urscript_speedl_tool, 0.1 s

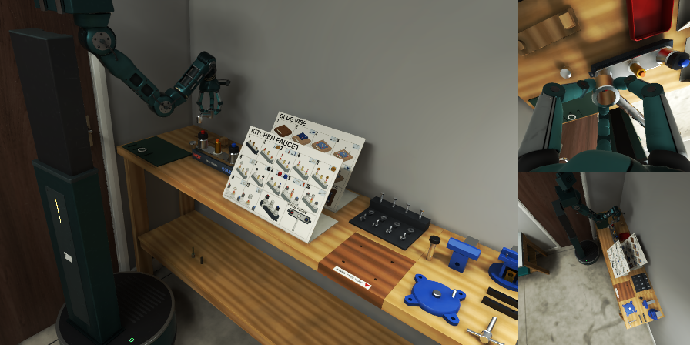R -190 567 1718, 6 100 -7, -1 -7 -100, 34, tips 0 -22 151, 22 13 152, -24 14 152. Base. Camera 791, 2 45 89, 100 -5 0

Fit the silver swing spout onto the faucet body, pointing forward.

speedl(in_tool([0.063, 0.135, 0.074, -0.15, -0.06, 0.68]), a=5)
rq_move(222)
set_thumb([0.000, 0.000, 0.000])
set_index([0.000, 0.000, 0.000])
set_middle([0.000, 0.000, 0.000])
set_base([0.000, 0.000, 0.00])
